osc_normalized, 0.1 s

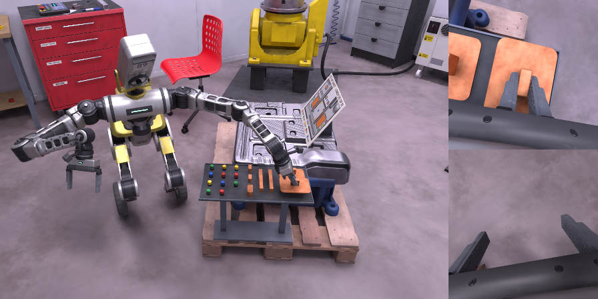R 388 -282 614, 39 -23 -89, -50 -87 0, 110. L 570 577 544, 19 46 -87, 92 -39 0, 16. Base. Camera 1541 -92 1505, -78 27 -57, 34 94 -1

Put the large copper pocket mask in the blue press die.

[0.000, 0.000, 0.000, 0.000, 0.000, 0.000, -1.00, -0.086, 0.012, 0.028, 0.000, 0.000, 0.000, 0.97, 0.000, 0.000, 0.000]
